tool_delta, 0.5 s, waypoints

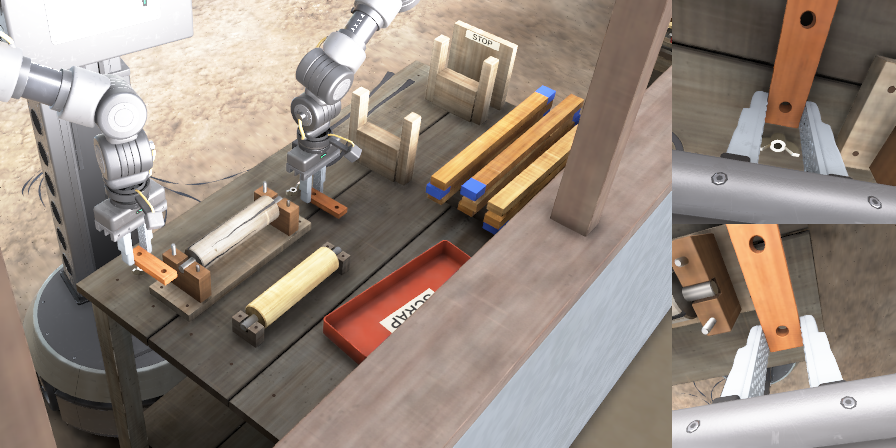R -277 1025 1040, 0 100 0, -64 0 -77, 28. L 16 1133 1343, 0 100 0, -64 0 -77, 28. Base. Camera 1164, 4 67 74, 100 -6 0

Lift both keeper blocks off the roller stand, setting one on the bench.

R500500500500500500472 L499500516500500500520 B500500500
